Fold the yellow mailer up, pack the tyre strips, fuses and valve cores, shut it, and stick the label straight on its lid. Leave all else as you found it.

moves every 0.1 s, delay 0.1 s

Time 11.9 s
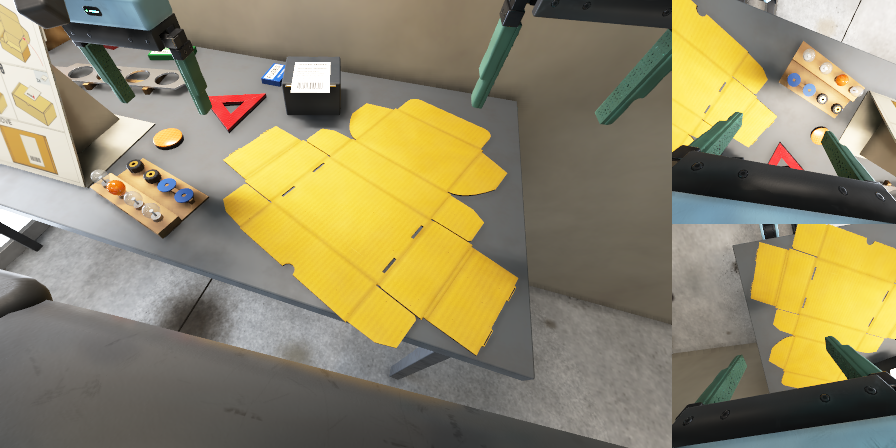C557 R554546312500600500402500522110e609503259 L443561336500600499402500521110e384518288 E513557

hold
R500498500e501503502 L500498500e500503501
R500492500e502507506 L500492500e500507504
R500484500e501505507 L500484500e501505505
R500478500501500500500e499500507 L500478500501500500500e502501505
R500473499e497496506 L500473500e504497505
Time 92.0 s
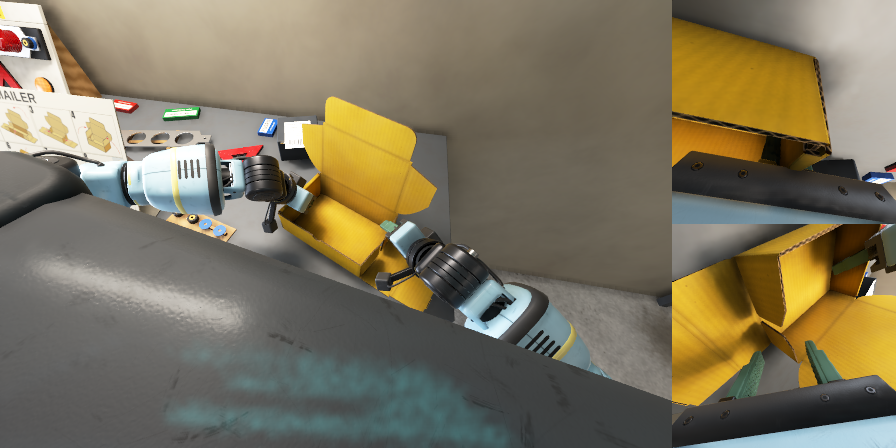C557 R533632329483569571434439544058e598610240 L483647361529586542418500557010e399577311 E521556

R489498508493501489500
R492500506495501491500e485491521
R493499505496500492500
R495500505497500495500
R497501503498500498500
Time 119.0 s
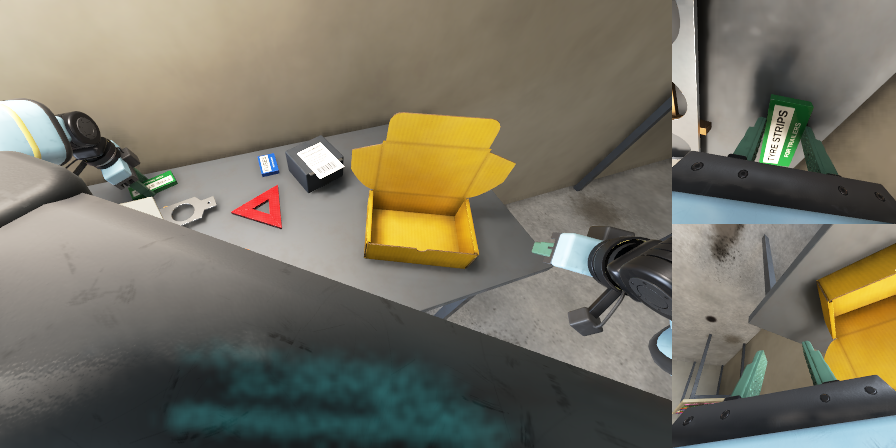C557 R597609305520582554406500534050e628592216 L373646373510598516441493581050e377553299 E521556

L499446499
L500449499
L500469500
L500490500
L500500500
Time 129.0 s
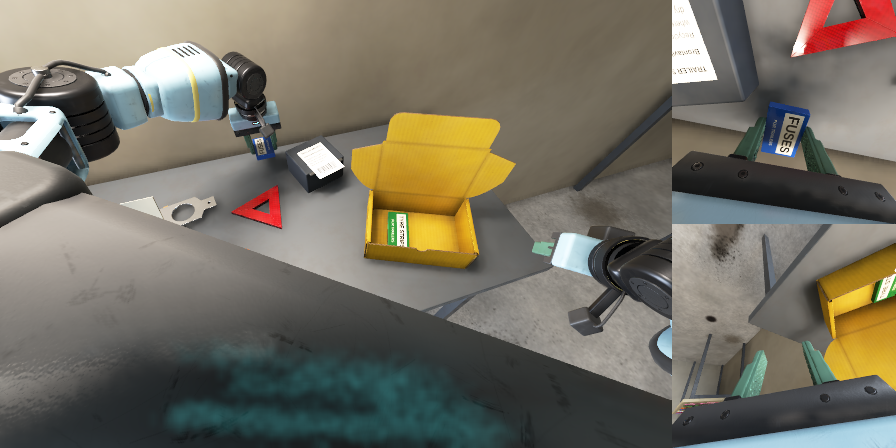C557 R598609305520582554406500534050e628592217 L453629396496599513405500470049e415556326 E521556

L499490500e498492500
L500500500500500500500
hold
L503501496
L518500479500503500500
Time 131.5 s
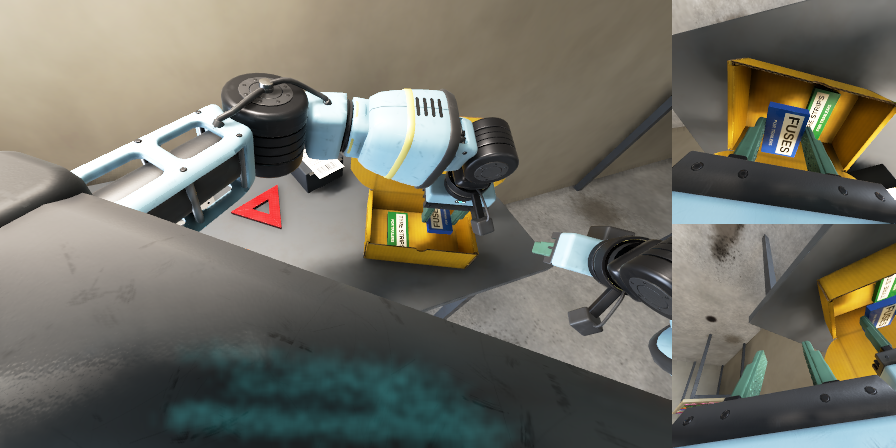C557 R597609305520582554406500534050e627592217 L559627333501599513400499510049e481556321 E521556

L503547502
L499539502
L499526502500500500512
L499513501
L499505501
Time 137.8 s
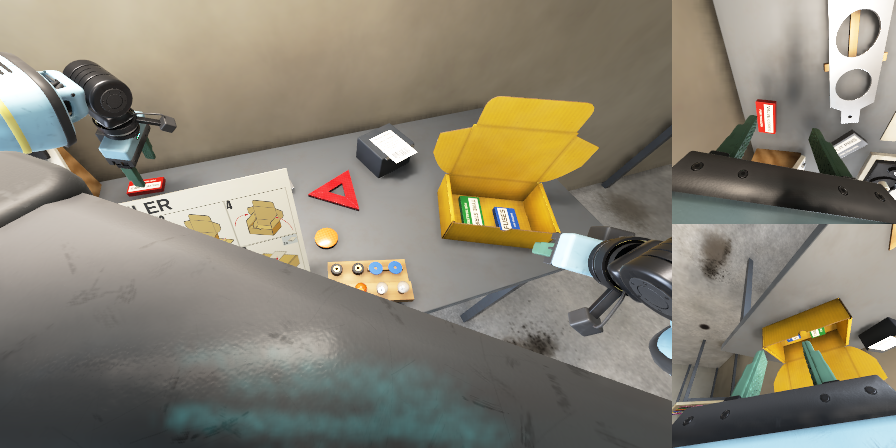C557 R598609305520582554406500534050e628592217 L389622365477597508504509401073e372547292 E521556

L487513507500497499500
L473525511500493497497
L467531515500491496500
L468531516500492497500
L471530514500493497500
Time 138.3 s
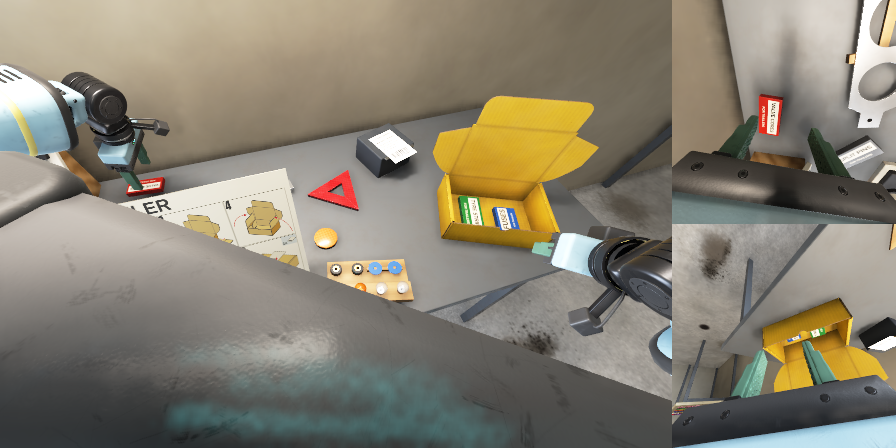C557 R598609305520582554406500534050e628592217 L381629368479598506511509401070e374550295 E521556

L476529512500494497497
L485527507
L495524503500499500500
L500514500
L501505500
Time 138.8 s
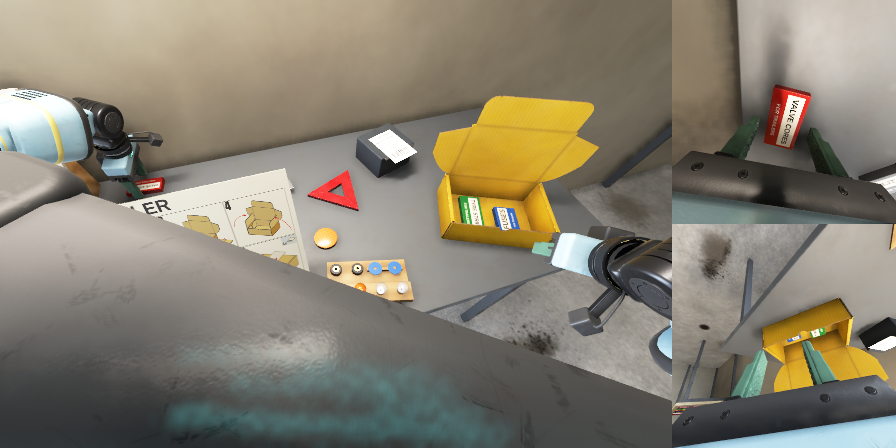C557 R597609305520582554406500534050e628592217 L369645374483599504521507403067e381557303 E521556

hold
L500500500500500500497
L500500500
L500500500500500500497
hold
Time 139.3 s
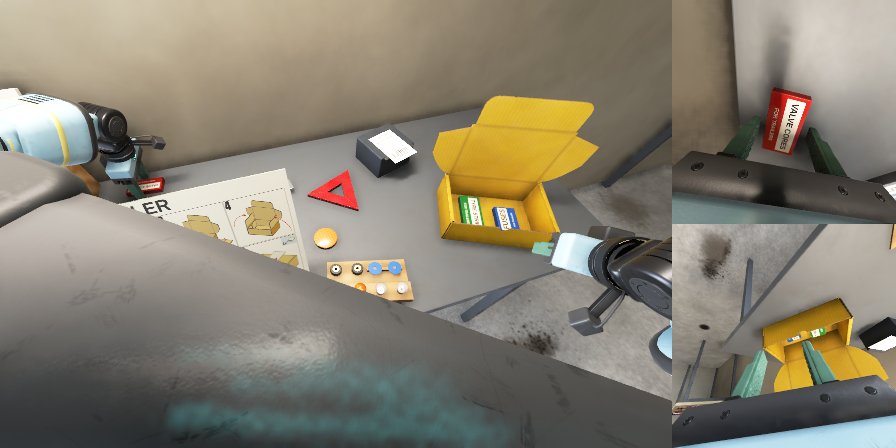C557 R597609305520582554406500534050e628592217 L369647374483598504522508403064e382558303 E521556

L500500500500500500497
hold
L500500500500500500497
hold
L500500500500500500497
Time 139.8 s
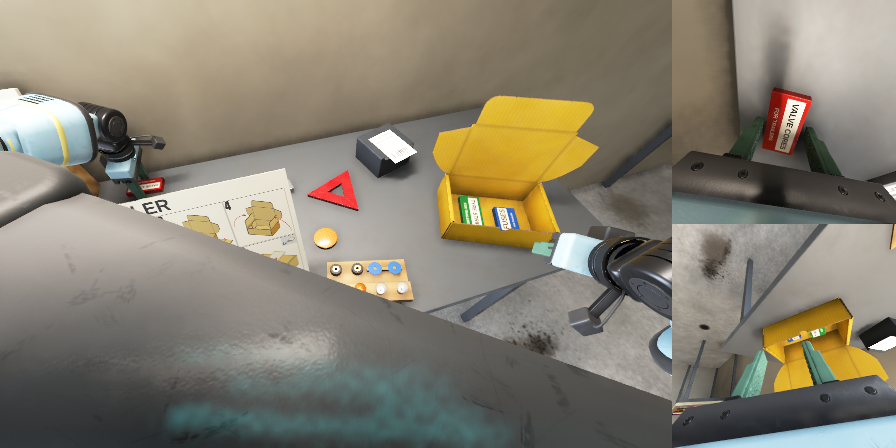C557 R597609305520582554406500534050e628592217 L369647374483598504522508403056e381558303 E521556

hold
L500500500500500500497
hold
L500500500500500500497
hold
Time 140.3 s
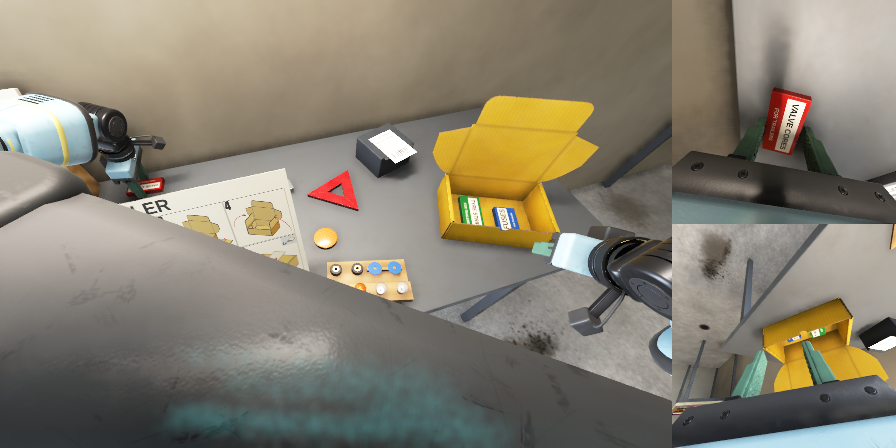C557 R597609305520582554406500534050e628592217 L369647374483598504522508403050e381558303 E521556

L500500500500500500497
hold
L500496500500500500497
L500477500
L500455500
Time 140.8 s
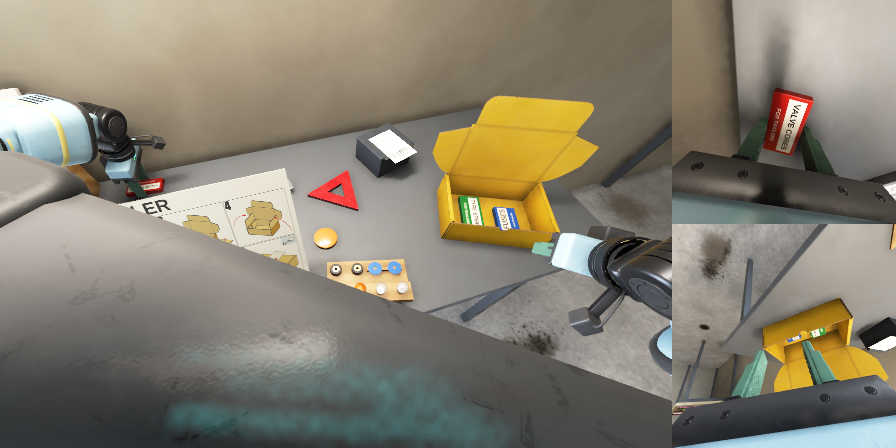C557 R597609305520582554406500534050e628592217 L369647374483598504521508403045e381558303 E521556

L500445499
L500448499
L500469500
L500490500
hold
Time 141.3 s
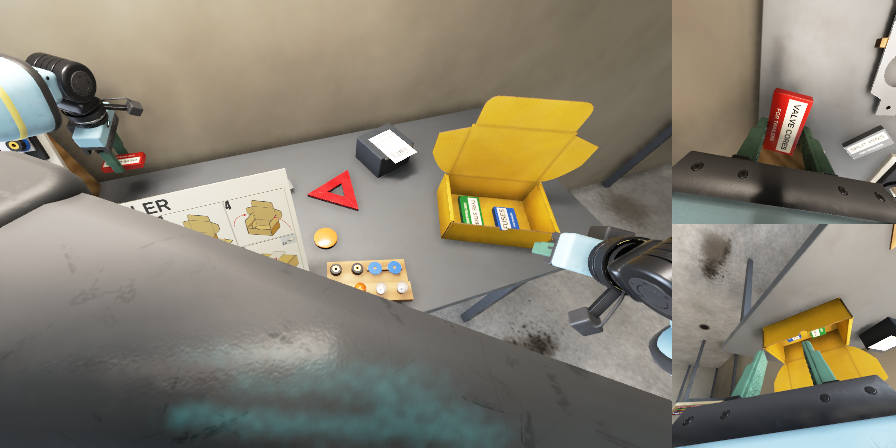C557 R597609305520582554406500534050e628592217 L369623374483598504522508403045e375550297 E521556

hold
L527494503500512500500e501495502
L555488506500524500500e503493505
L567485508501528501500
L565487506500528501500
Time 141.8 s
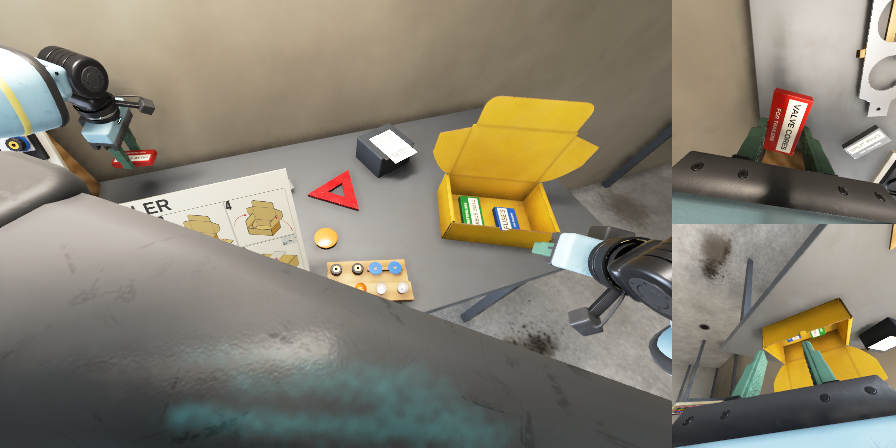C557 R598609305520582554406500534050e628592217 L377622375484599506509508401045e376548298 E521556

L565488504500528500500
L564491501500528500500
L566494496500529500500
L566496493499529500500e515498516
L566497491499528500500e517497517
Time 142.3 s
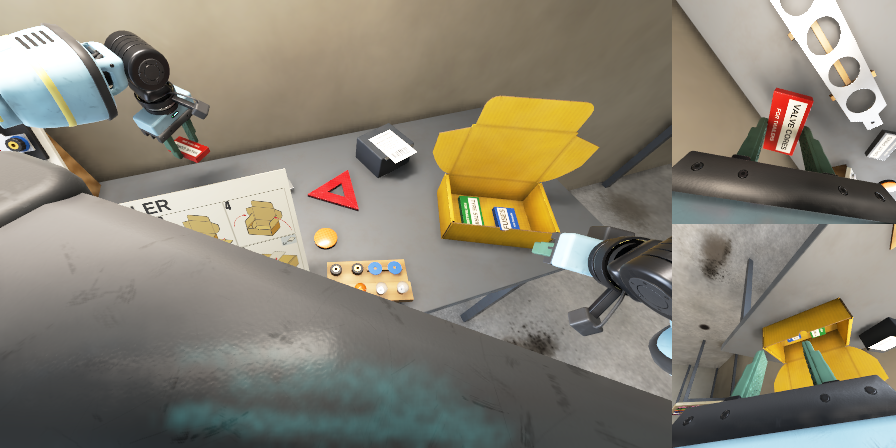C557 R597609305520582554406500534050e628592217 L416615377489598515452508413045e381548304 E521556

L566497490500528499500e520499518
L565497490500528499500e523501519
L566497490500528500500e527501521
L566499489500528500500e531501522
L566497489500528500500e534501521
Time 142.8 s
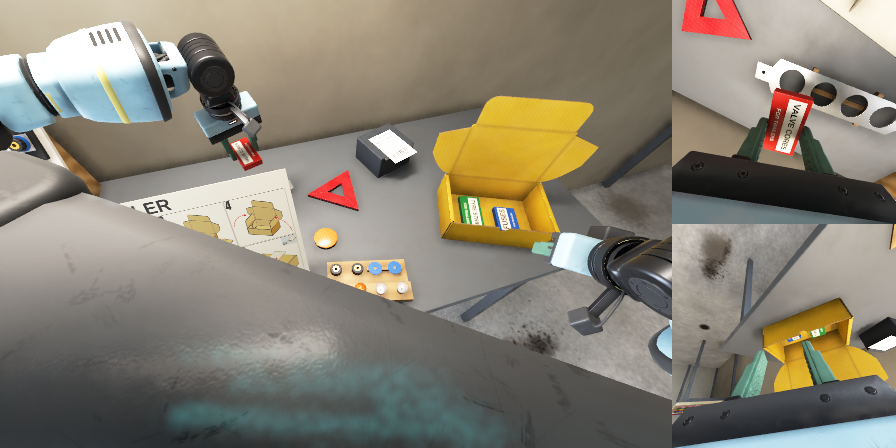C557 R598609305520582554406500534050e628592217 L452614372498598517414508449045e393548315 E521556

L565497489500528500500e537501521
L565498489500528500500e540501520
L565498489500528500500e544501518
L565496490500527500500e546500515
L560498490500525500500e545501512
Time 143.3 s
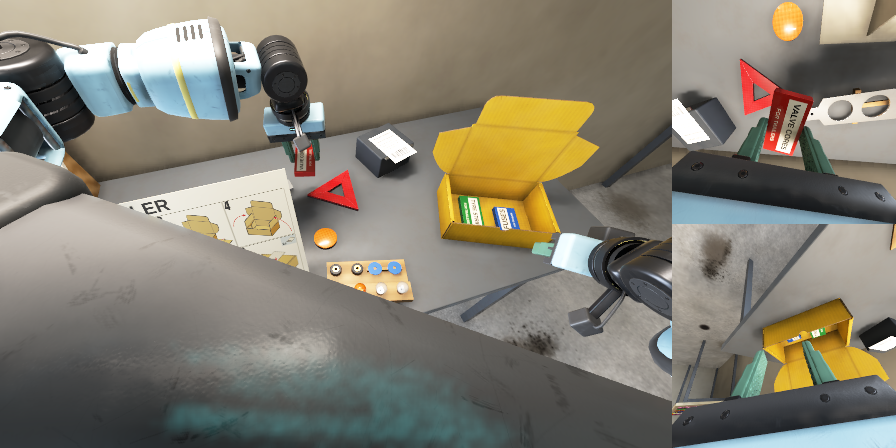C557 R597609304520582554406500534050e628592216 L485613366506598516400507495045e414548326 E521556

L552499490500522500500e540502509
L536497494500516499500e528501505
L519499497500509499500
L507499499
hold
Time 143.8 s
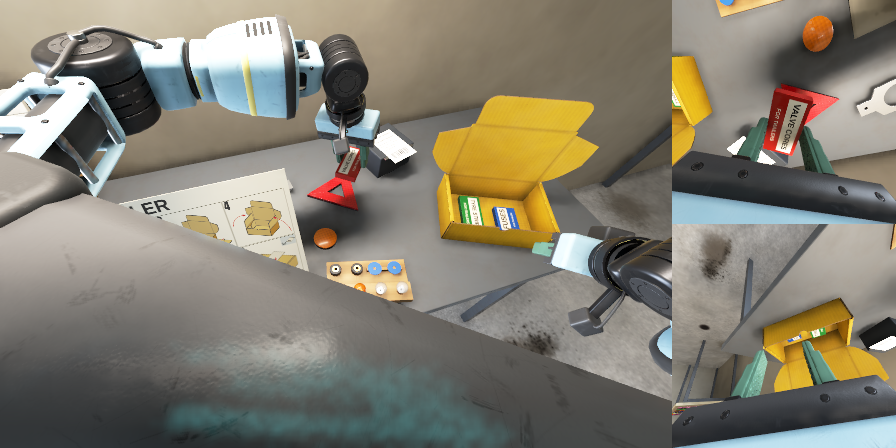C557 R597609305520582554406500534050e628592217 L512611362513598512407508535045e432548330 E521556

hold
hold
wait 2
B500497501
B501493503
B502489504
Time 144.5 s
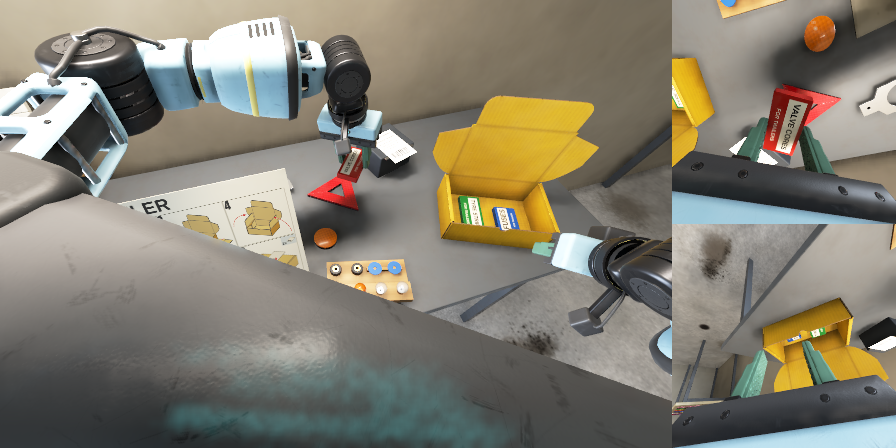C557 R598609304520582554406500534050e628592216 L513611362513598512407508535045e433548330 E521556

B502485505
B502482507
B503479508
B503476509
B503473510
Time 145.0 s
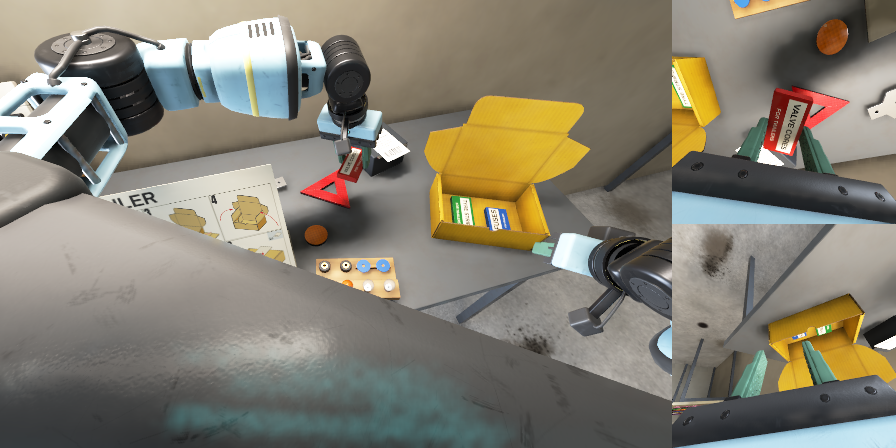C557 R598609305520582554406500534050e627592217 L513611362513598512407508535045e432548331 E521556

B504470511
B504468512
B505466513
B505465513
B505464514
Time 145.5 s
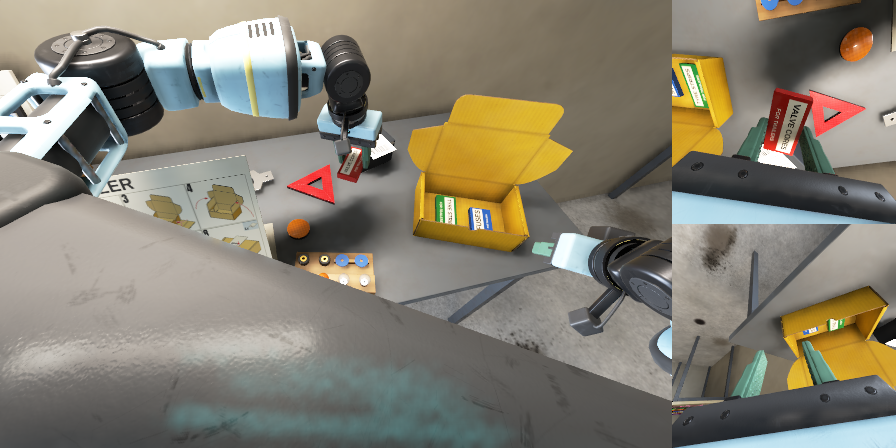C557 R597609305520582554406500534050e626592216 L513611362513598512407508535045e431548331 E521556

B505463514
B505461514
B505461514
B505462515
B505462515
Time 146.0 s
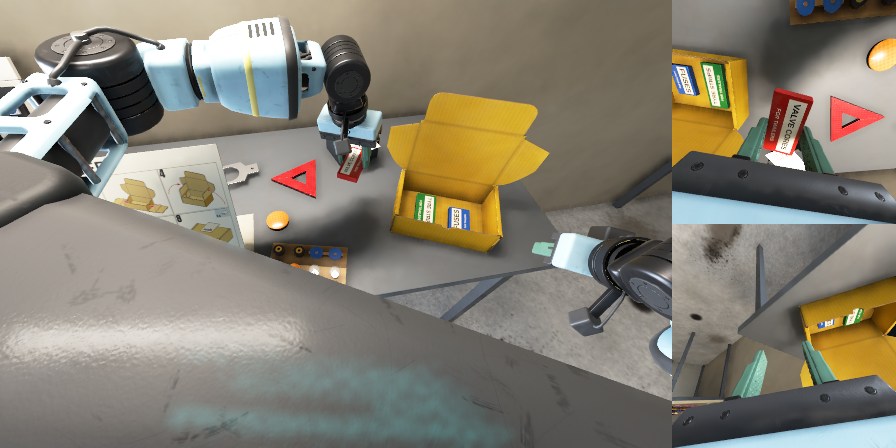C557 R597609305520582554406500534050e625592216 L512611362513598512407508535045e431548331 E521556

B505463514
B505464513
B505466513
B504468512
B504470511
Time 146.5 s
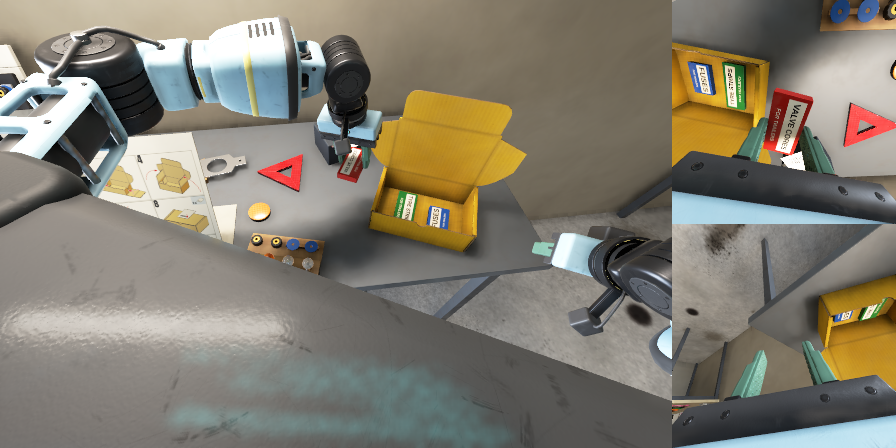C557 R597609305520582554406500534050e626592216 L512611362513598512407508535045e431548331 E521556

B504472510
L500500500 B503475510
B503478509
B502481507
B502484505
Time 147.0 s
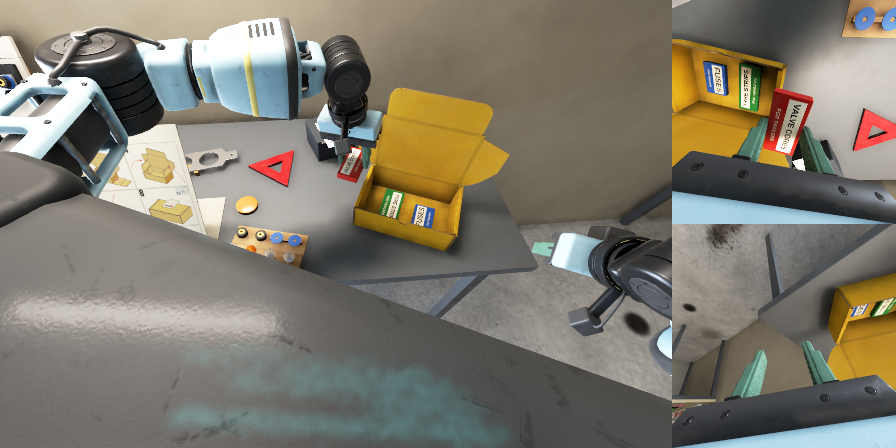C557 R597609305520582554406500534050e626592217 L512611362513598512407508535045e432548331 E521556

B502488504
B501492504
B500495502
hold
hold
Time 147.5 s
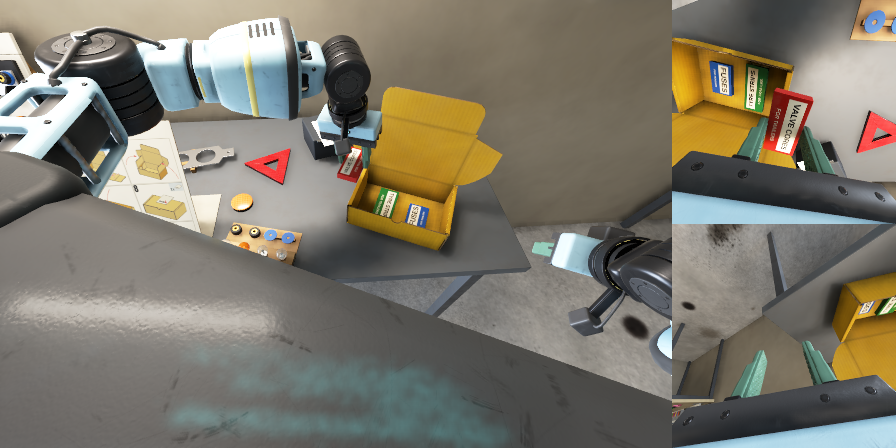C557 R597609305520582554406500534050e628592217 L512611362513598512407508535045e432548330 E521556

hold
L524513496
L547527492
L551536490
L541539493
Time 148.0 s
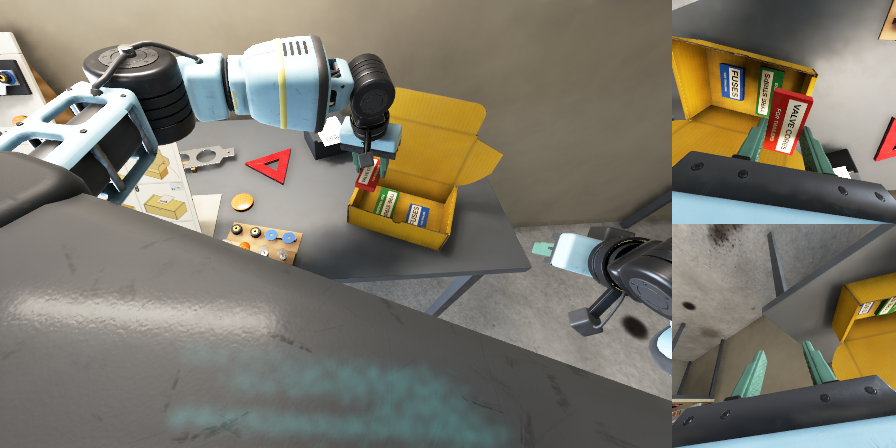C557 R598609305520582554406500534050e628592217 L522617360513598512407508535044e442552331 E521556

L522544496e528521493
L507547499e515521494
L501539500
L500528499500500500512
L500512501
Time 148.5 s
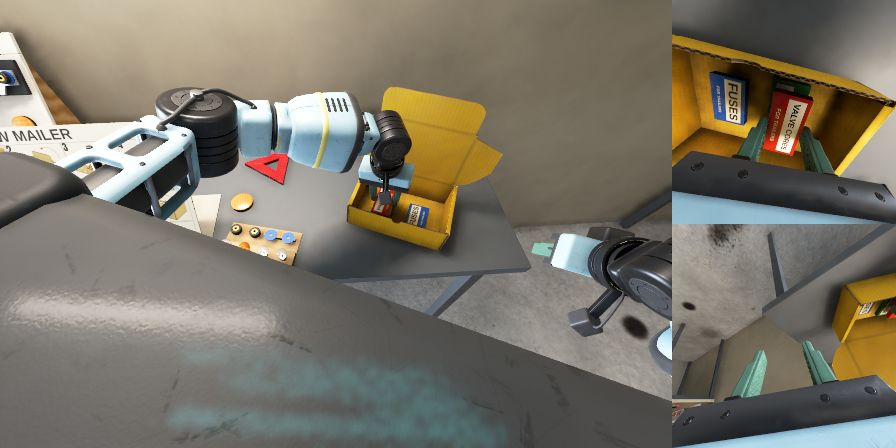C557 R597609304520582554406500534050e628592216 L533641358513598512407508535044e456564327 E521556

hold
hold
L500497500
L500484500
L500469500
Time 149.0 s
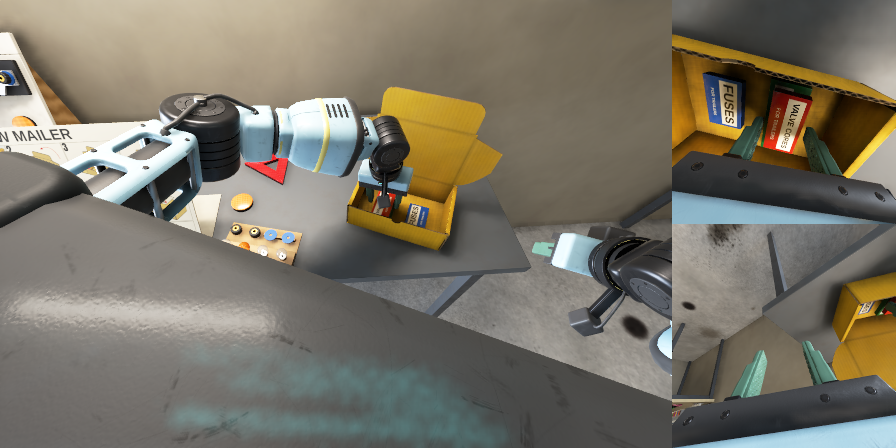C557 R597609305520582554406500534050e628592217 L533642358513598512407508535056e456565327 E521556

L500458500
L499457499500501500500e493476505
L493467501500508500500e489480505
L486480502500514501497
L484486503500517501500
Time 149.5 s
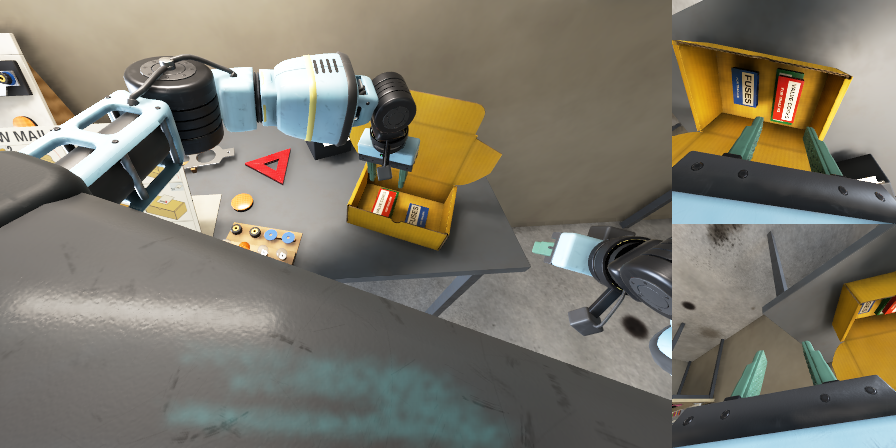C557 R597609305520582554406500534050e628592217 L531622359514598511410508542055e451555330 E521556

L484484504501517501500
L484485503501517501500
L484486503501517501500
L484485504501517501500
R500499502499498500500 L483485503501517501500
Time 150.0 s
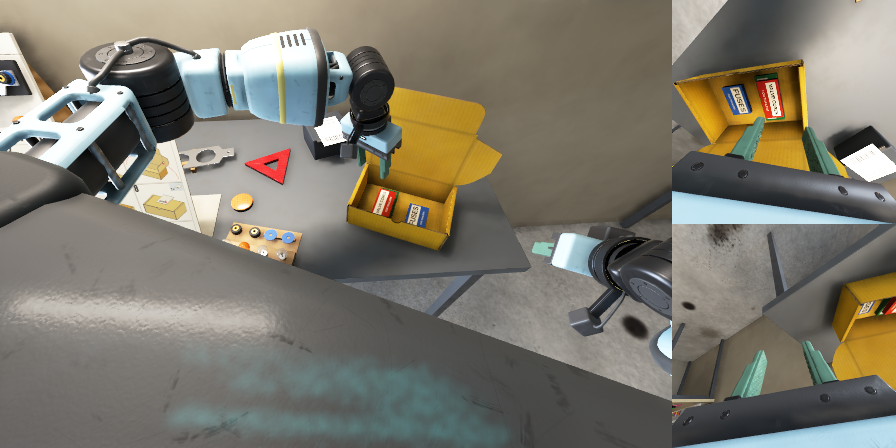C557 R597609305520582554406500534050e628592217 L522614360515598508428506569053e442551331 E521556

R500497514494490499500 L483486503501517501500
R501494526489481499500 L484486503500517501497
R501493532486477499500 L484486504500517501500e486490499
R501492532485476499500 L484486505501517501500
R501492531486476499500 L486486505501517501500
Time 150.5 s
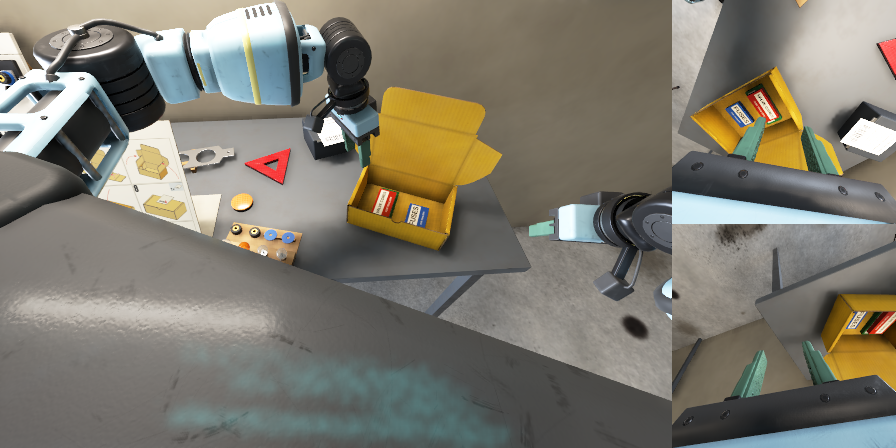C557 R598607314509589545401504511050e628588227 L514607362516599505451504587050e433547330 E521556

R502492531486476499500 L489487507500517501500
R502491531487476499500 L493489510500517500500
R501491531487475499500 L496491513501517500500
R500492530489475498500 L499492516501517501500
R497491530491475498500 L503493518501517501500
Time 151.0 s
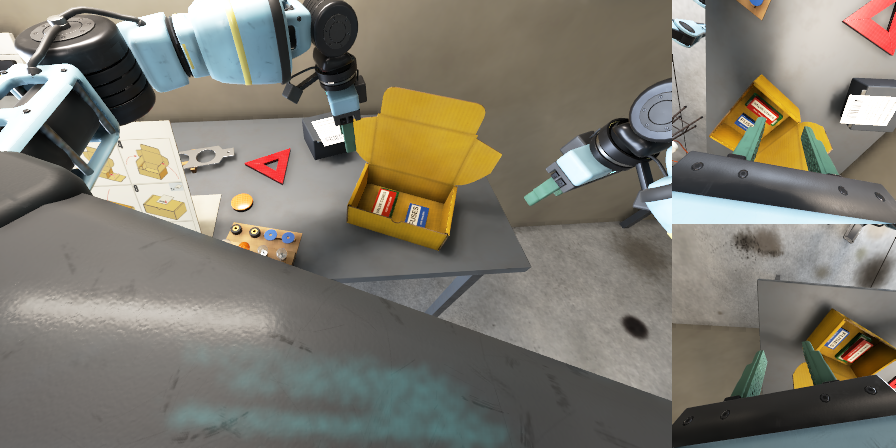C557 R598602333494598518409501459050e621576251 L509600367516599500485502599050e431545330 E521556

R494491530494475499500 L505493519501517501500
R490490530497474499500 L505494519501517501500
R486490531499473499500 L506494520501517501500
R483490530501473500500 L506494520502517501500
R483491527503475500500 L505494519502516500500
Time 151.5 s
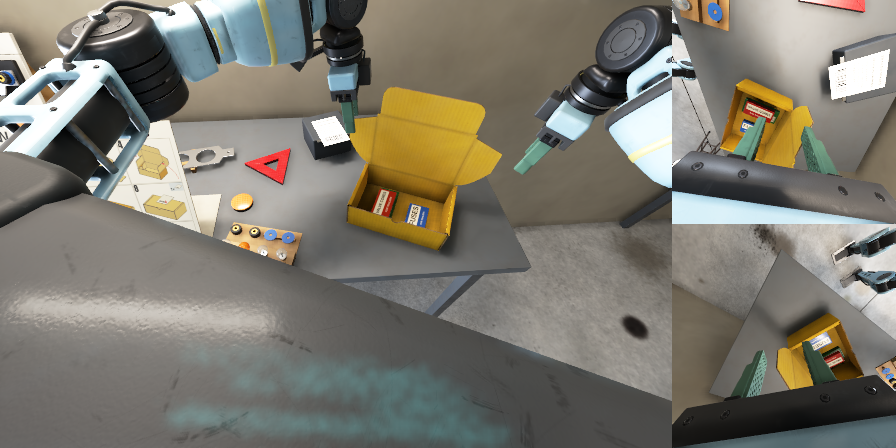C557 R592597349490599505439498421050e607562270 L511597378514599496517501599050e442544331 E521556

R485493524503478500500 L504495516501513500500
R489495517502485500500 L503496511501509501500
R494497509501492500500 L502498506501505501500
R498499503
R500499501501499500500
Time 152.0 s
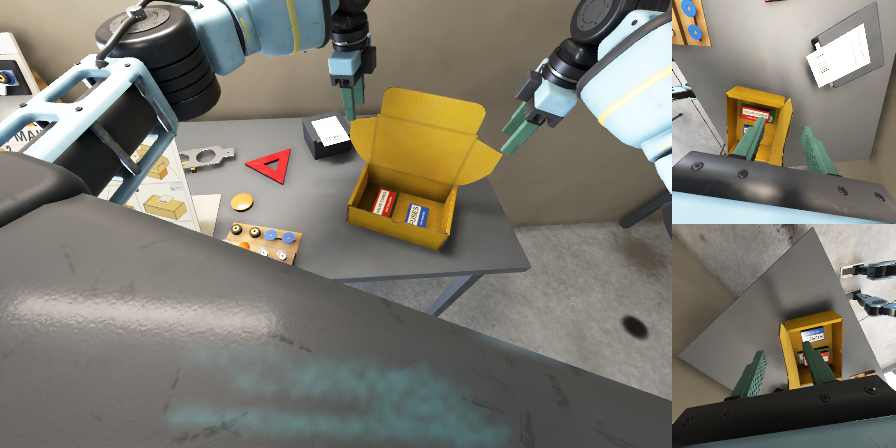C557 R586595358487599504465500406050e594553280 L513595384513599495534500594050e453543330 E521556

L500500500500500500500
R500500500500500500500
L500500500
hold
hold
hold
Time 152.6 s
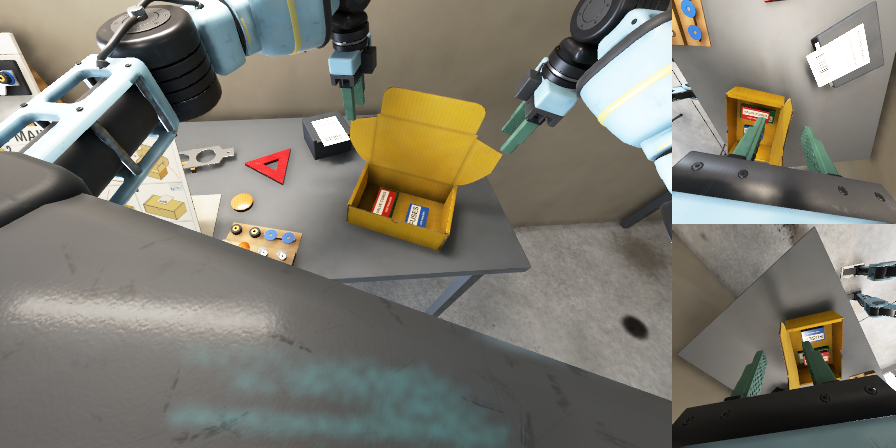C557 R586594358487599505465500406050e594552280 L513595384513599495535500594050e454543330 E521556

R500499500
hold
R500499500
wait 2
R499513502498501501497 L502513502498501500497
R497526504497501501500 L504525504497502501500
R496530504497501501497 L505529503497502501497
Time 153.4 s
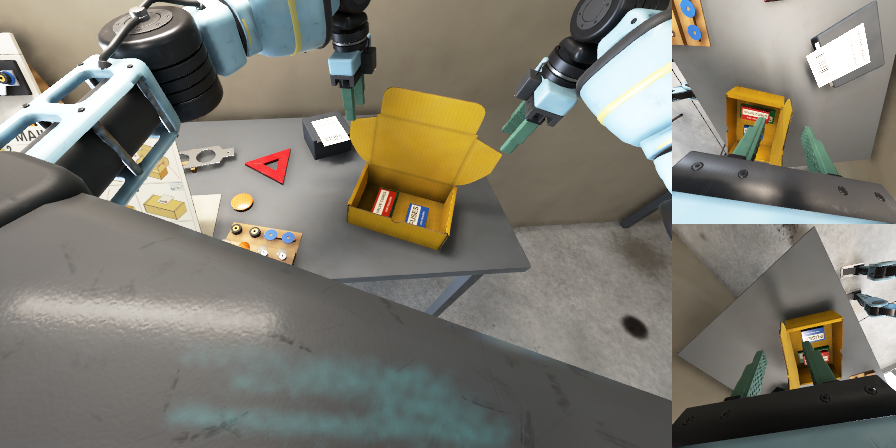C557 R586595359487599505465500406050e593552280 L513595385513599495535500594050e455544330 E521556

R497522503 L504521502
R498512501500500500497 L501511500500500501497
R499504500500500500500
R500500500500501500497 L500499500500500500497
L500500501
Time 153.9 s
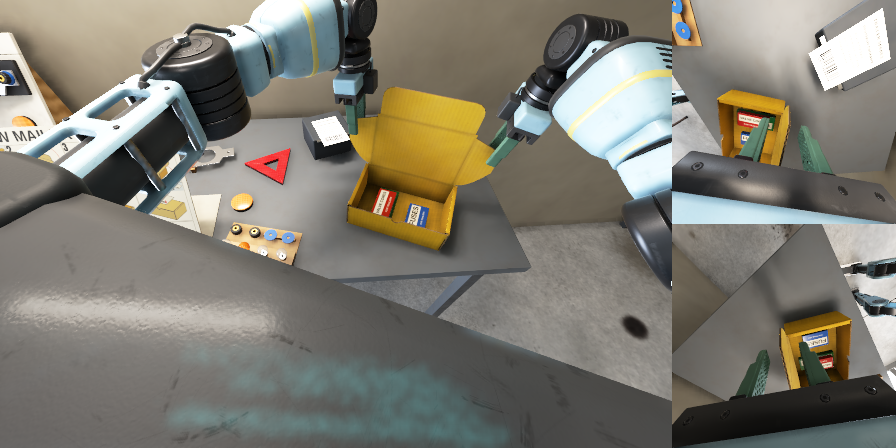C557 R584606360486599501464496407042e587554282 L515606385511599491537504593041e462548328 E521556

R500500500500500500497 L500501500500500500497
L500500500
R500500500500500500497 L500499500500500500497
hold
R500500500500500500497 L500500500500500500497
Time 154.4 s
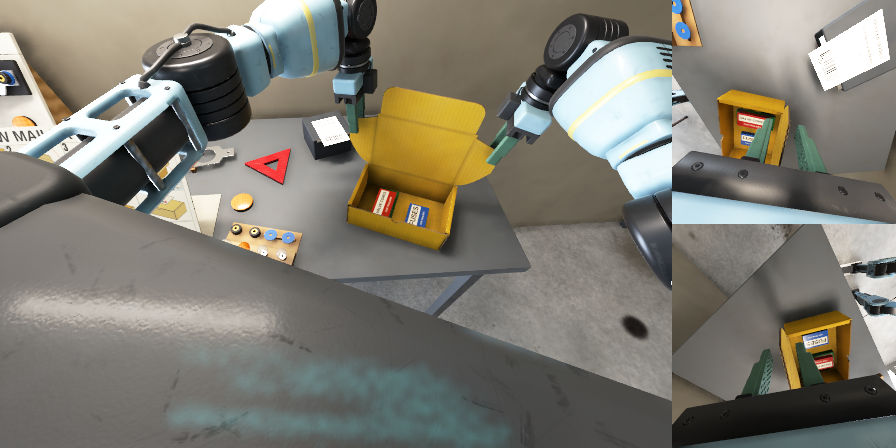C557 R584606360486599501463496407033e587554282 L515606385511599491537504593032e462548328 E521556

hold
R501500500500500500497 L500500500500500500497
hold
R500500500500500500497 L500500500500500500497
hold
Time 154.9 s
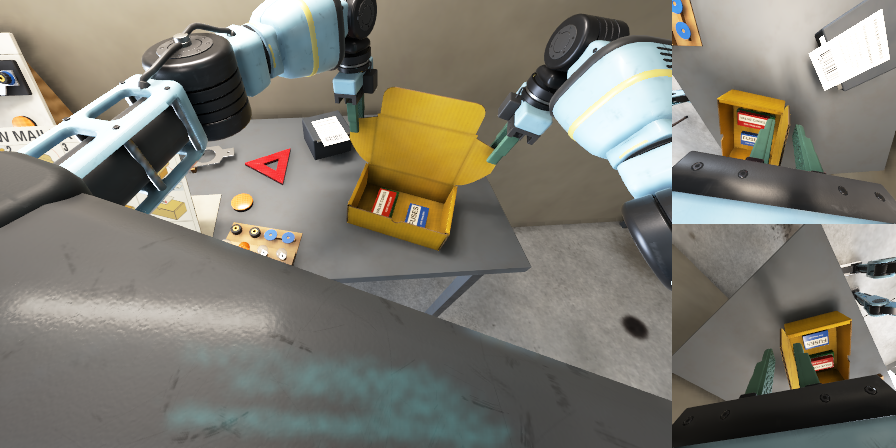C557 R585606360486599501464496407027e587554282 L515606385511599491537504593026e462548328 E521556

R500500500500500500497 L500500500500500500497
hold
R500500500500500500497 L500500500500500500497
hold
R500500500500500500497 L500500500500500500497
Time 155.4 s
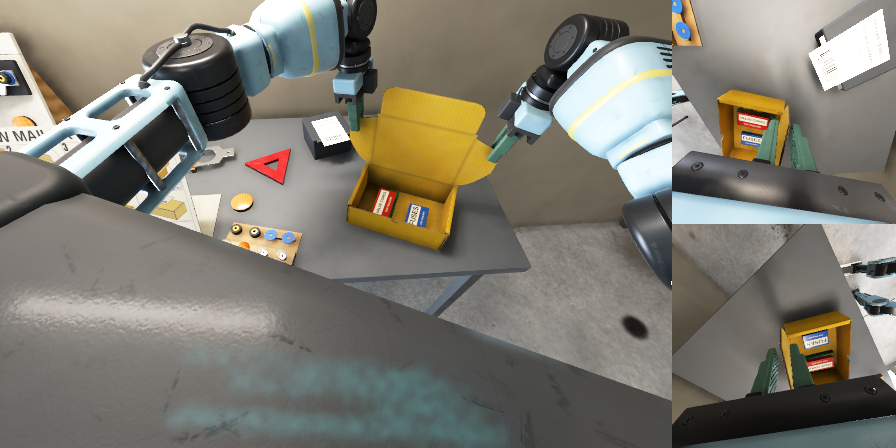C557 R585606360486599501464496407018e587554282 L515606385511599491537504593017e462548328 E521556

hold
R500500500500500500497 L500500500500500500497
hold
R500500500500500500497 L500500500500500500497
hold
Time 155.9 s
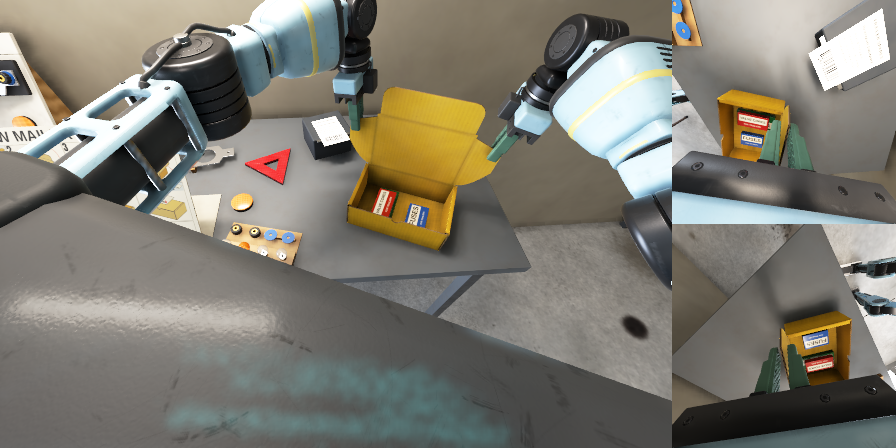C557 R585606360486599501464496407012e587554282 L515606385511599491537504593011e462548328 E521556

R500500500500500500497 L500500500500500500497
hold
hold
hold
R500500500500500500497
hold
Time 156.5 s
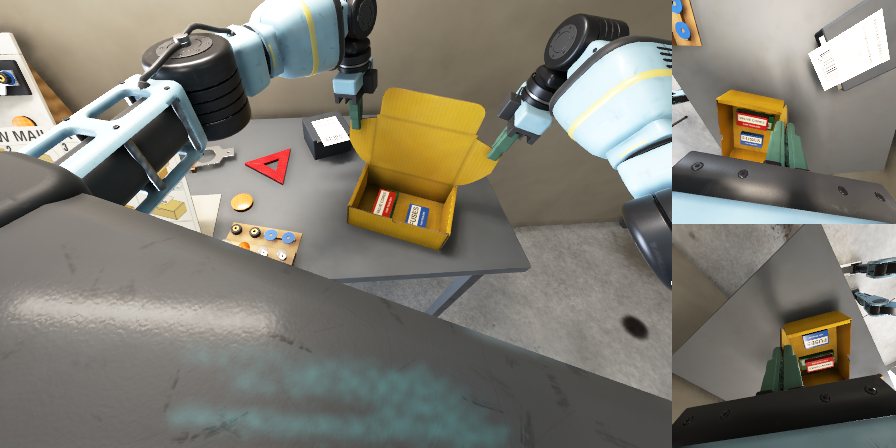C557 R585606360486599501464496407002e587554282 L515606385512599491537504593002e462548328 E521556

hold
R498500496501508500506 L499500496501492500500e481497504
R496500492502516499500 L498500492503484499500e466496507
R494501490503519499500 L497500489503480499500
R493501489504523499500 L497500487503476498500
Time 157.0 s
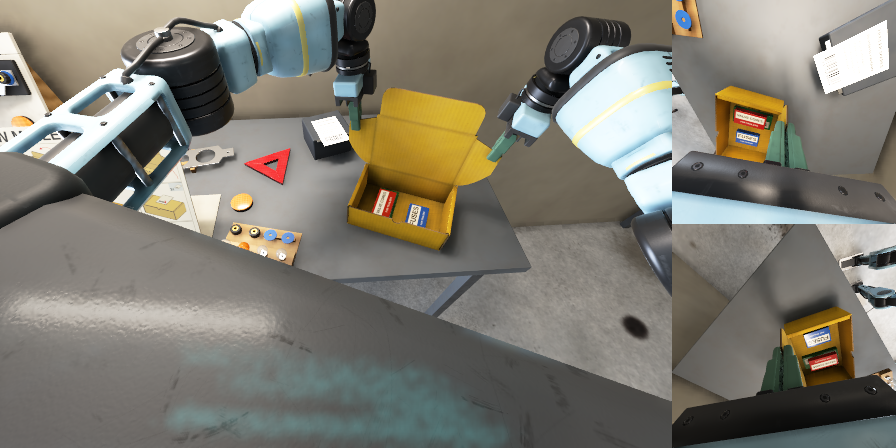C557 R584606358487599503456497410002e593559279 L514606384512599494529503596002e455547330 E521556

R491502488504528499500e522521483 L498501485504472497500
R489502488505530500500e518520484 L500501484504470496500
R489503488505531500500e511519486 L501501484504469496500
R488503490505531501500 L503502484503468495500
R487504491505531502500 L504502485503468494500
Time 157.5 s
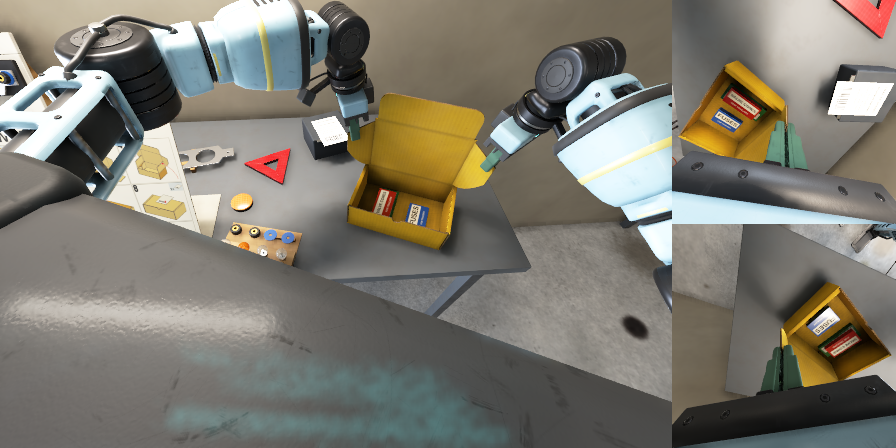C557 R579606352495598519416506446002e604570270 L513606376515598511474494596002e438546331 E521556

R487505493506530502500 L505503486503469494500e492498499
R487504494506530502500 L506502487503469493500e496498500
R487504495506530503500 L507502488503469493500e500501500
R487505497506530504500 L508504489502469492500e503503500
R488505499507530504500 L509503490502469491500
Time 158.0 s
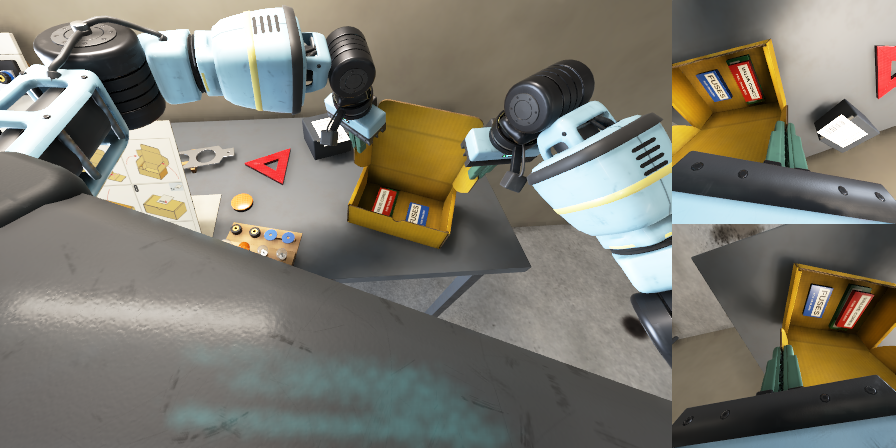C557 R572608348506595530400506502002e602579267 L516608368515595527424493565002e434546331 E521556

R488505499508530504500 L508503491503470491500
R491509494512520501500 L503507490509480491500
R494514489518507496500 L497512488516492491500
R496519485521500492500 L494517486521500491500
R497520485522499490500 L493518486523502492500
